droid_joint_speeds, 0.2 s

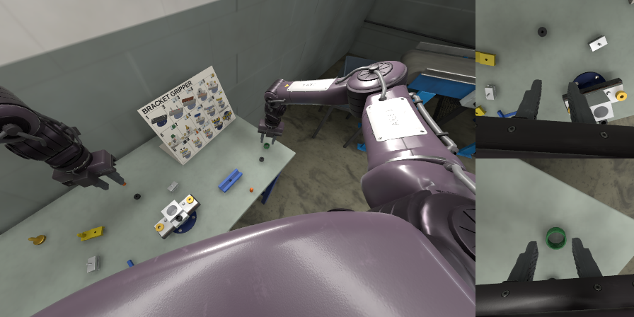R joints 91 36 -125 66 -58 14 -27, 568 -318 48, 0 0 -100, -49 -87 0, 44. L joints 122 61 -122 117 -80 12 -32, 425 284 232, 0 -1 -100, 10 -100 1, 33. Torso joints 801. Base. Camera 124 -20 678, 52 -16 -84, -30 -96 0

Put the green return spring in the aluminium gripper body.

[0.02, 0.01, 0.00, 0.01, -0.01, 0.00, 0.00, 0.60, 0.26, 0.02, -0.31, -0.11, 0.07, 0.09, 0.64, 0.70, -0.008, 0.000, 0.000, 0.00]
